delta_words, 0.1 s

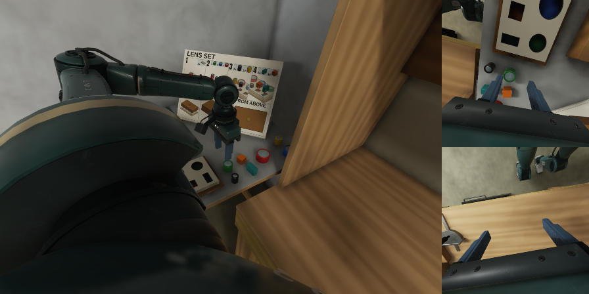R 361 305 -149, 0 100 -1, -54 1 84, 110. L 7 439 454, -1 100 -1, -51 0 86, 52. Base. Head 57 43. Camera 1376, 0 68 73, 100 0 0

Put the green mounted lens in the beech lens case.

R right 0 L right 15 down 12 near 3 cw 2 B500500500 E500500
